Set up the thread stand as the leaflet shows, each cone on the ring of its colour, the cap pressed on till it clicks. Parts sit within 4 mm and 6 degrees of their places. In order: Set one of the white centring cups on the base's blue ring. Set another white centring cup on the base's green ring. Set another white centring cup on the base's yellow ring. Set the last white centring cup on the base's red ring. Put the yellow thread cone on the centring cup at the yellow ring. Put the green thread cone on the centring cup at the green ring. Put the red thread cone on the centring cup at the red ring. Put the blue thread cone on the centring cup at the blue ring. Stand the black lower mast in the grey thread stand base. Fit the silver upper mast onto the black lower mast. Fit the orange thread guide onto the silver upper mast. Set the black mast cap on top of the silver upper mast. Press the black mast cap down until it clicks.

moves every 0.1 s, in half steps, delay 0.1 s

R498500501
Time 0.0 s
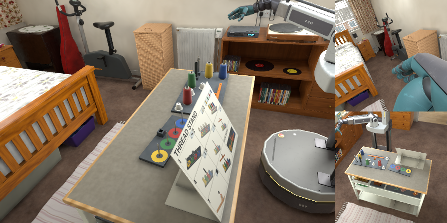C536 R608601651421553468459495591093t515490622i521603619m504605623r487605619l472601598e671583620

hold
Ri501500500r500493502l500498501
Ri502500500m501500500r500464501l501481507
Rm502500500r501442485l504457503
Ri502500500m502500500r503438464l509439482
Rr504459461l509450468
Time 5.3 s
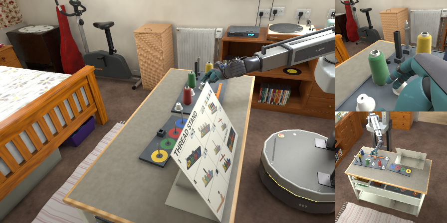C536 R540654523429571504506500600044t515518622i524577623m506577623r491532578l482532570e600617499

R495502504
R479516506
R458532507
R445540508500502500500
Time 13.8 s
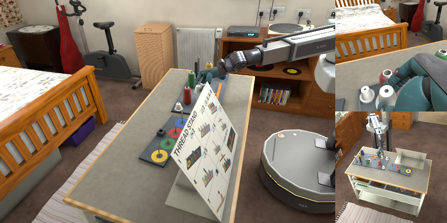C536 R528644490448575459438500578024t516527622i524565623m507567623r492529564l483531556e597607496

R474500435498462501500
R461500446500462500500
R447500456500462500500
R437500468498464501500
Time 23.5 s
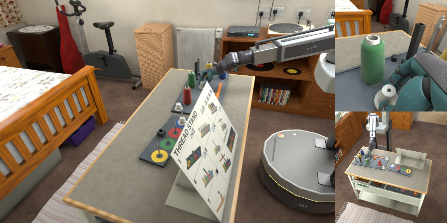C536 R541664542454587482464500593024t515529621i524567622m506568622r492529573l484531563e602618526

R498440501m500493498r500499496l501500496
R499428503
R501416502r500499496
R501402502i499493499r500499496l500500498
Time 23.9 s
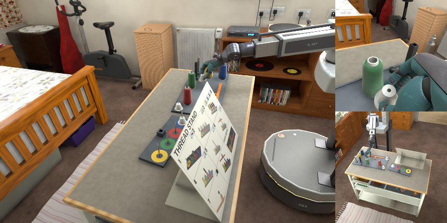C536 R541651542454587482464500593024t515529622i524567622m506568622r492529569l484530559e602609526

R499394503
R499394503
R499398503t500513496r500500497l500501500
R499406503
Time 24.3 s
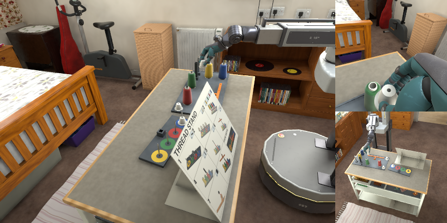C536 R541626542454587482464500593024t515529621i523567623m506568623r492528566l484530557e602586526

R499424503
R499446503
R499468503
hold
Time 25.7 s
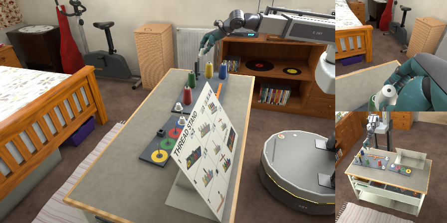C536 R540613539453587482464500593024t515529621i523567623m506568623r492528565l483531556e601576523

R501498502 B497521498
B497524498
B497527498
B496530497
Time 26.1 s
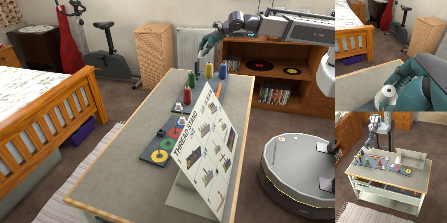C536 R537613532453587482465500594024t515529621i523567623m506568623r492528565l483531556e598576516

B495533497
B495535497
B495538497
B495541497
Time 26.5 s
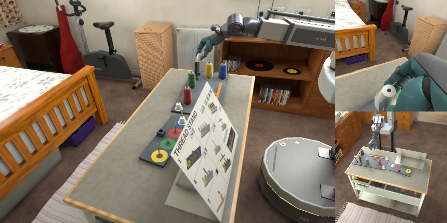C536 R533613520453587483465500594024t515529621i523567623m506568623r492528565l483531556e594576503

B494544496
B494546496
B494548496
B493550496
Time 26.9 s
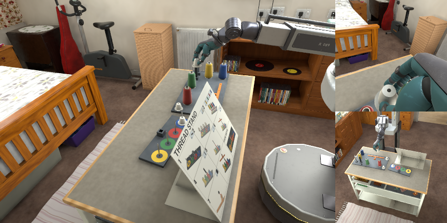C536 R527613504453587483466500594024t515529621i523567623m506568623r492528565l483531556e588576487

B493552495
B493554495
B493556495
B492558495
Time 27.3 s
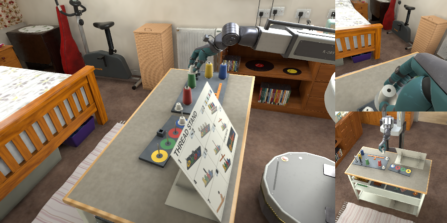C536 R520613485453587484468500595024t515529621i523567623m506568623r492528565l483531556e580576467

B492559495
B492560495
B492561495
B492562495
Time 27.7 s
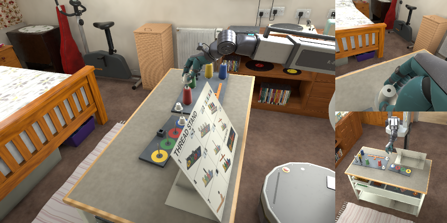C536 R512613463453587485469500595024t515529621i523567623m506568623r492528565l483531556e571576445

B492563494
B492564494
B491565494
B491565495
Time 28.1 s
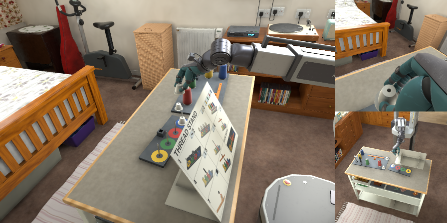C536 R501613438452587485471500596024t515529621i523567623m506568623r492528565l483531556e559576415

B492564495
B492565494
B491565494
B491564495
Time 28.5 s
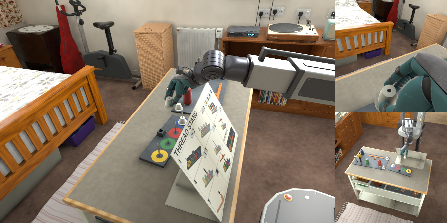C536 R492613418452587486472500596024t515529621i523567623m506568623r492528565l483531556e551576397

Rm500492497r500501498 B492563495
B492562494
B492562494
B492562495
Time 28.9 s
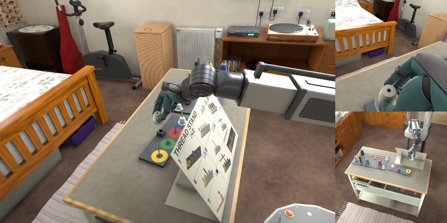C536 R481613395452587487474500597024t515529622i523567623m506568622r492528565l483531556e541576373

B492560495
B492558495
B493557495
B493556495
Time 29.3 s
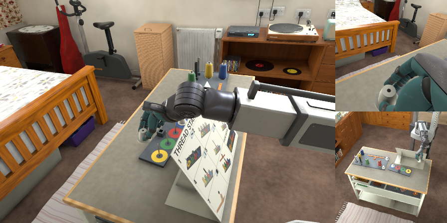C536 R471613373452587488476500597024t515529622i523567623m506568622r492528565l483531556e530576351

B493554495
B493552496
B493549496
B494547496
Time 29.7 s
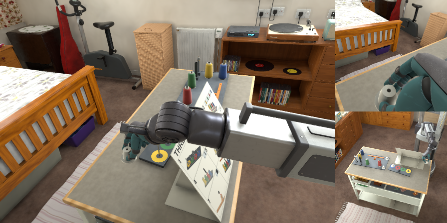C536 R462613354451587489477500597024t515529622i523567623m506568622r492528565l483531556e520576331

B494545496
B494543496
B495540496
B495537497
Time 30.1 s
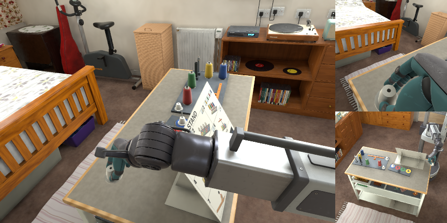C536 R453613337451587489478500598024t515529622i523567623m506568622r492528565l483531556e510576311

B495535497
B496532497
B496529498
B496526498
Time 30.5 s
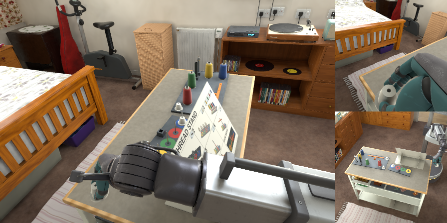C536 R447613327451587490479500598024t515529622i523567623m506568622r492528565l483531556e505576302

B497523498
B498520498
B498517499
B498513499
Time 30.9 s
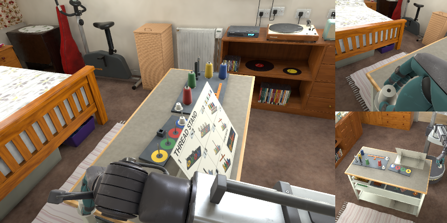C536 R443613318451587490480500598024t515529622i523567623m506568622r492528565l483531556e501576293

B498510499
B499507499
B500504500
B500502499
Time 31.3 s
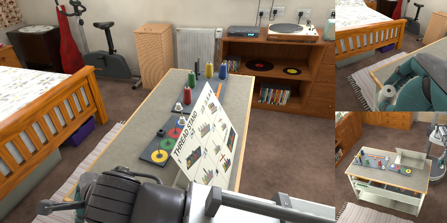C536 R441613315451587490480500598024t515529622i523567623m506568622r492528565l483531556e499576289

B500504496
B501508493
B502514489
B503518485
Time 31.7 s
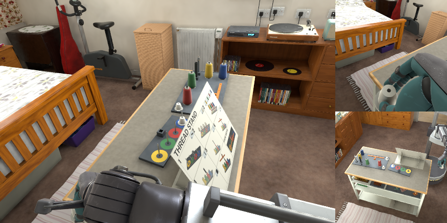C536 R440613315451587491481500598024t515529622i523567623m506568622r492528565l483531556e497576289

B503523481
B504527478
B504531474
B505535470
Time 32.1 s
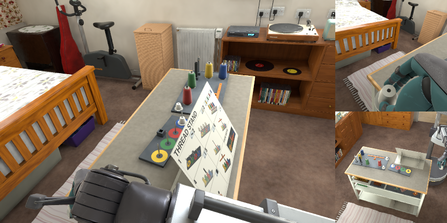C536 R437613318450587493486500599024t515529622i523567623m506568622r492528565l483531556e493576289

B506540467
B507544464
B507547461
B508550458
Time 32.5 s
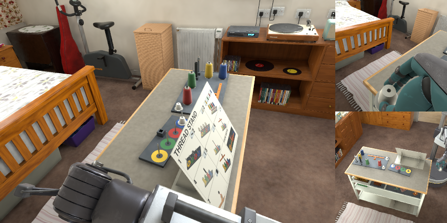C536 R432613324450587498496500600024t515529622i523567623m506568622r492528565l483531556e484576290

B509554455
B509557452
B510560450
B510562448
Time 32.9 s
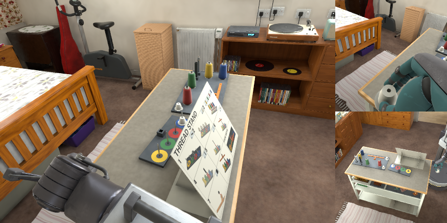C536 R425613333450587505510500600024t515529622i523567623m506568622r492528565l483531556e473576292

B511565446
B512567444
B512568443
B512569442
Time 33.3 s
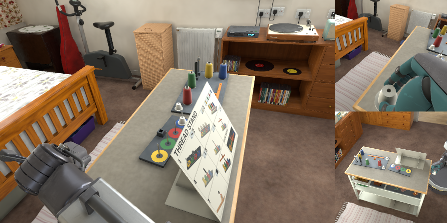C536 R419613345452587513526500597024t515529622i523567623m506568622r492528565l483531556e459576297

B512571440
B512572440
B513574439
B513574439
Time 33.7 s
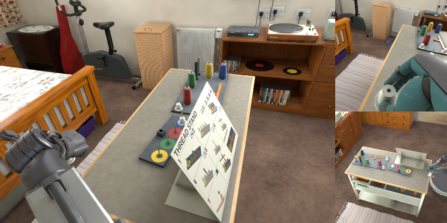C536 R415613359455587521543500590024t515529622i523567623m506568622r492528565l483531556e446576304

B513574438
B513573438
B513573439
B513572440
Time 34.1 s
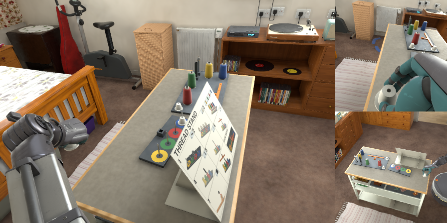C536 R413613374460587529559500581024t515529622i523567623m506568622r492528565l483531556e433576315

B512570441
B512569442
B512568443
B511566445
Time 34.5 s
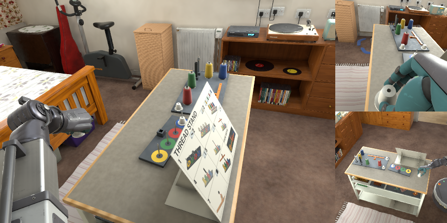C536 R415613389466587536573500569024t515529622i523567623m506568622r492528565l483531556e424576327

B511563447
B510561449
B510558451
B509555454
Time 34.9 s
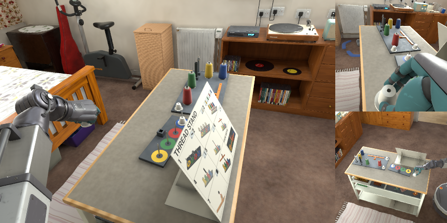C536 R418613402472587541583500556024t515529622i523567623m506568622r492528565l483531556e417576339

B508552457
B508549459
B507546462
B506542465
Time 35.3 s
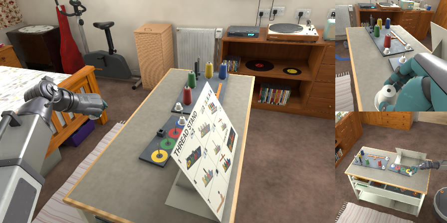C536 R423613413478587545590500543024t515529622i523567623m506568622r492528565l483531556e412576352

B506538469
B505533472
B504529476
B503525479
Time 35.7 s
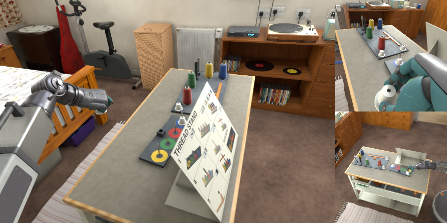C536 R427613420483587547594500535024t515529622i523567623m506568622r492528565l483531556e410576360

B503520483
B502516487
B502511491
B501507494
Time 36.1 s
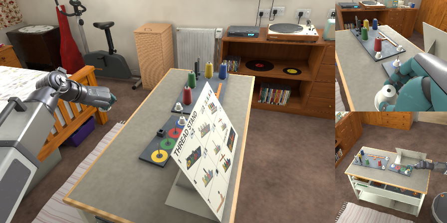C536 R429613423485587548595500530024t515529622i523567623m506568622r492528565l483531556e410576363

hold
hold
hold
hold
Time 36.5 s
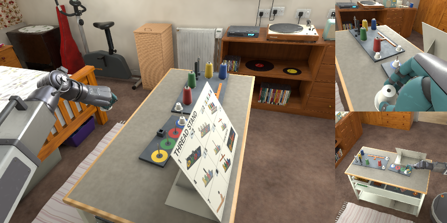C536 R429613423485587548596500529024t515529622i523567623m506568622r492528565l483531556e410576364

hold
B500502498
B499506493
B497512488
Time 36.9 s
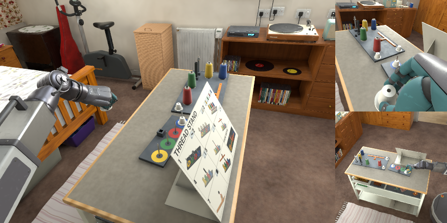C536 R430613423486587548596500529024t515529622i523567623m506568622r492528565l483531556e409576364

B496518482
B495524476
B494529470
B493534465
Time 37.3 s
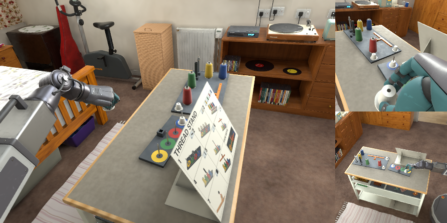C536 R432613423488587548597500524024t515529622i523567623m506568622r492528565l483531556e409576365

B492539460
B492544455
B491547452
B491550449
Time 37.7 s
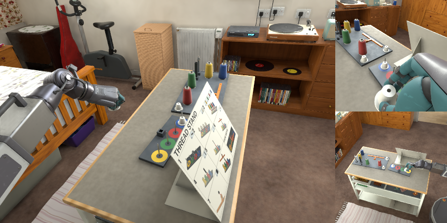C536 R438613423494587550599500512024t515529622i523567623m506568622r492528565l483531556e408576368

B490554445
B490556443
B490557441
B490558440
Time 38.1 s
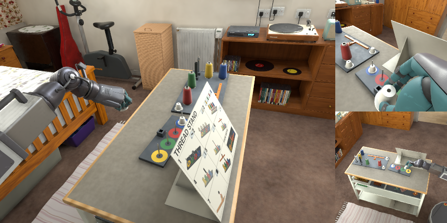C536 R446613421502587550600500496024t515529622i523567623m506568622r492528565l483531556e408576372

B489560439
B489559440
B490558441
B490557442
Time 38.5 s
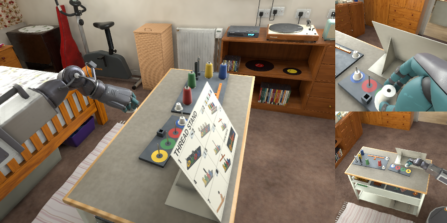C536 R455613418511587549598500478024t515529622i523567623m506568622r492528565l483531556e408576376

B490555444
B491552447
Rt501512496 B491549450
B491546453
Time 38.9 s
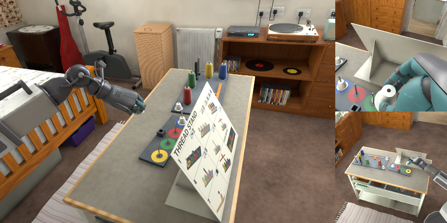C536 R463613413520587546592500460024t515529622i523567623m506568622r492528565l483531556e410576381

B492542457
B493537462
B494532467
B495527472
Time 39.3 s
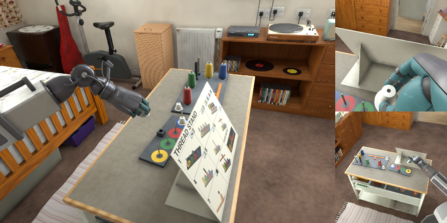C536 R468613409525587543586500450024t515529622i523567623m506568622r492528565l483531556e411576383

B495522477
B496516483
B498510490
B499505496
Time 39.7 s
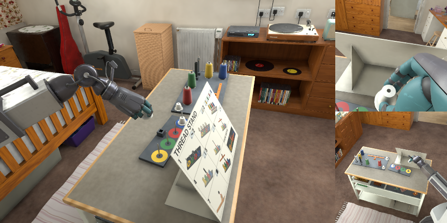C536 R470613407528587541583500444024t515529622i523567623m506568622r492528565l483531556e412576384

hold
B500501499
B500502498
B499503497
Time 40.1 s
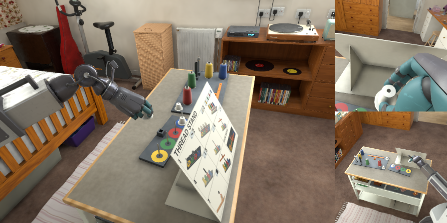C536 R471613406529587541582500443024t514529622i523567623m506568622r492528565l483531556e412576385

B499503496
B499504495
B499506494
B499507493
